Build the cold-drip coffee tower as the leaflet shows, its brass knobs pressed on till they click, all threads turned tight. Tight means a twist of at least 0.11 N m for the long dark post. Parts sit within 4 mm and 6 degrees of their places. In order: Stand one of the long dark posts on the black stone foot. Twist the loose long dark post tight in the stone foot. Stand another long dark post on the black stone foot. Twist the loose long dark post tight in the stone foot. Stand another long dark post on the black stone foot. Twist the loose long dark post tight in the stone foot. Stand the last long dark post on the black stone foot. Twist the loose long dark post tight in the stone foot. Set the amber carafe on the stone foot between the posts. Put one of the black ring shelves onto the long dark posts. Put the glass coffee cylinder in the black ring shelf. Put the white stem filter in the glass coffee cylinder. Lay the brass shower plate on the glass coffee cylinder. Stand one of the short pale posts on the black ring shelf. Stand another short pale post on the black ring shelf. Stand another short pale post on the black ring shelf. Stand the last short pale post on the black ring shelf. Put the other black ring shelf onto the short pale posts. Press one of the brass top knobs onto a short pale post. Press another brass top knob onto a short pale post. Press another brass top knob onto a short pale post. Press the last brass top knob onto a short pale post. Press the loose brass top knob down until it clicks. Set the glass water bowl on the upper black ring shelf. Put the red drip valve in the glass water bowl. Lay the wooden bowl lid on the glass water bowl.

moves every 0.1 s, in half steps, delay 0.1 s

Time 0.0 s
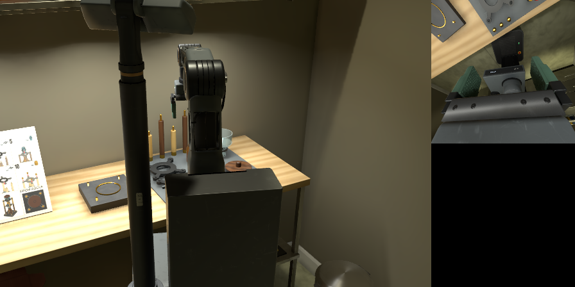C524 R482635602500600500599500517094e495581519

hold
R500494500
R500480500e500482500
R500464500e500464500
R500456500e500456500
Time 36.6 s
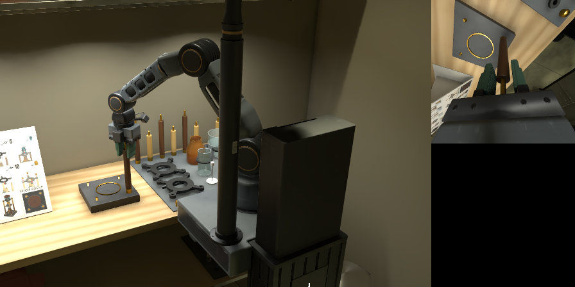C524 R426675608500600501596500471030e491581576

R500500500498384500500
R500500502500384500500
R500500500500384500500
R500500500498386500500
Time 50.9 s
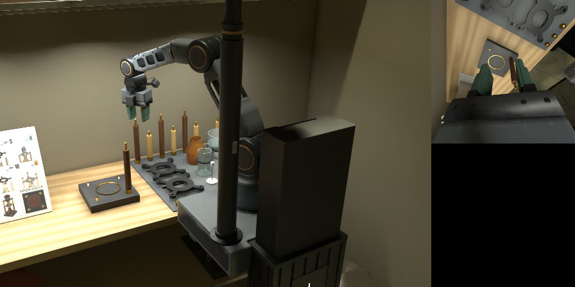C524 R435652644502600507595500469044e496583587

R532508617508444499500
R532522615508442501500
R530534612508442501500
R527546608508444501500
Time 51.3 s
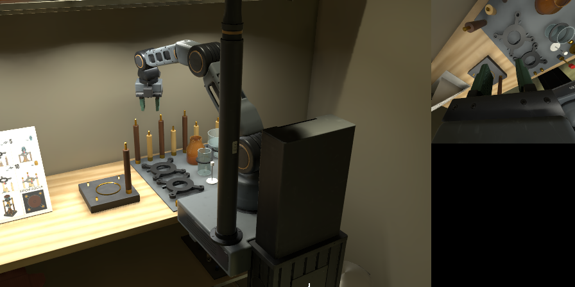C524 R442654669498599512599501512044e496591600

R522556599508448501500
R519554582506456501500
R513544559504468503500
R507526534504480503500
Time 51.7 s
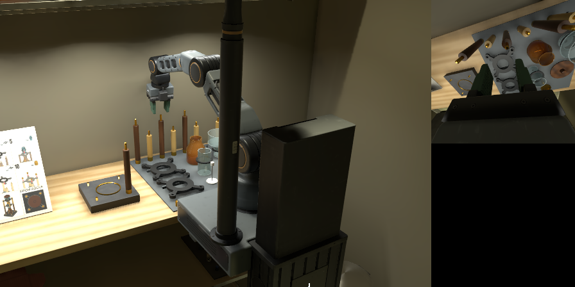C524 R447665690492599515588500547044e496604612

R502510512
hold
hold
hold
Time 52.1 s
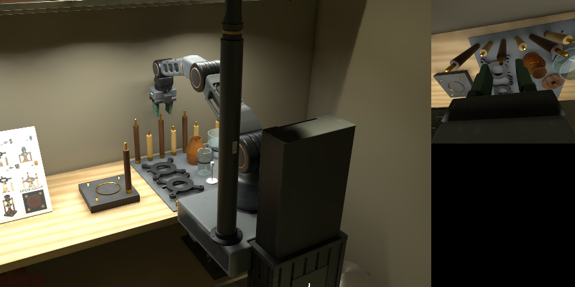C524 R448667692490598516585500552044e496605613

R496524501
R491548505
R490560509
R494558511
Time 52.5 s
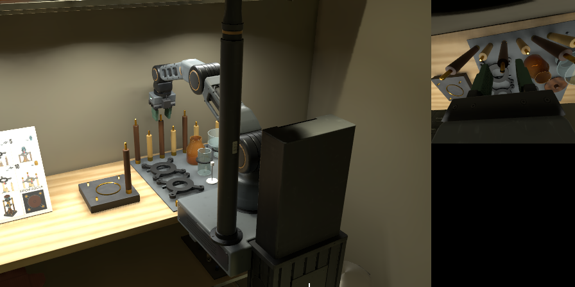C524 R446676693491598515585500552044e495610615

R497548508
R497534506500500500460
R498516502500500500460
R500504500500500500460
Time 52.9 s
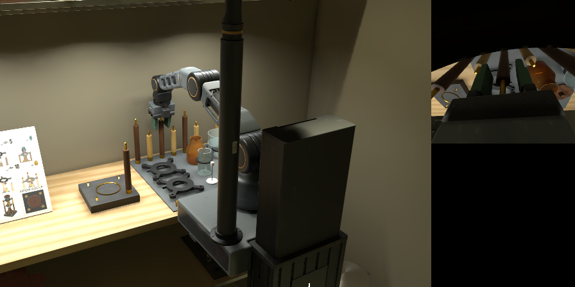C524 R445684695491598515585500552041e493615617

R500498500500500500460
hold
R500500500
hold
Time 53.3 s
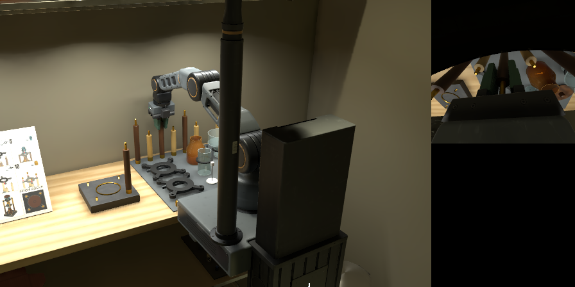C524 R445684695491598515585500552021e493615617

hold
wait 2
R500470500
R500440500
R500418500
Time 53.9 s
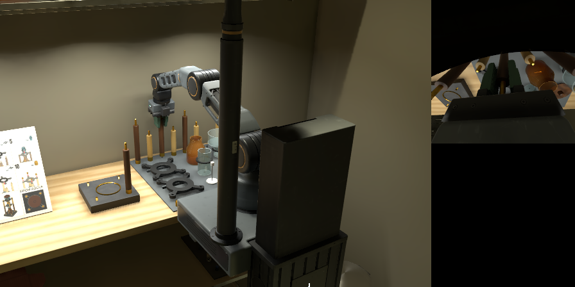C524 R445677695491598515585500552021e494613616

R500412500
R497408493500502500500
R493412481500506500500
R483426457500508500500
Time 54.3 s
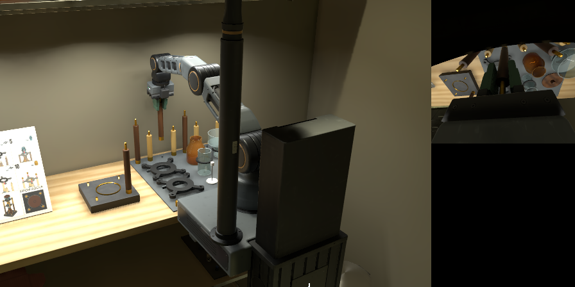C524 R445660693491598516586500551021e495609614

R470444432500508500500
R460470408500508500500
R453496391498510500500
R450514384498510500500
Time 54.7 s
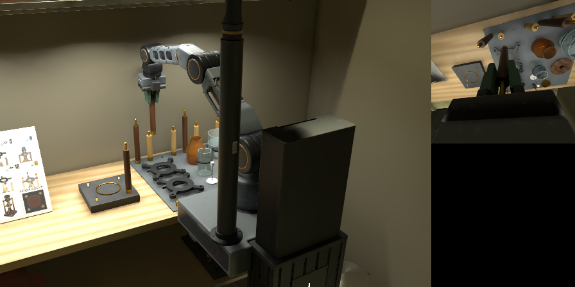C524 R437651673492598516590500544021e494593600

R450524384498508500500
R445528388500506500500
R440528395500508500500
R431532402498508500500
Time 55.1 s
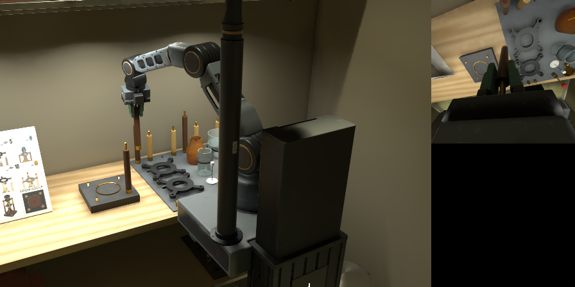C524 R425657648493598517592500538021e491586588

R420534408498508502500
R410536418500508500500
R404536430500508500500
R398538441500506502500
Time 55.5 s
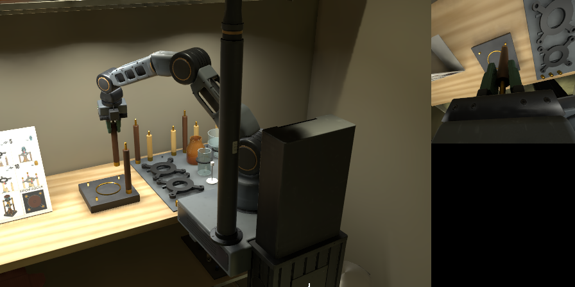C524 R405665629494598517595500532021e480593583

R401536451500506502500
R419528464500506500500
R443520479
R473510492500502502500
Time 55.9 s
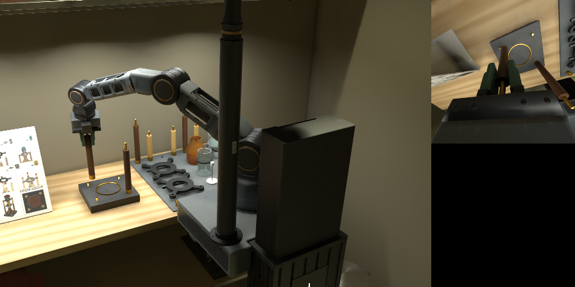C524 R387671620495598517596500528021e467608581

R494502499
hold
hold
hold
R500504502
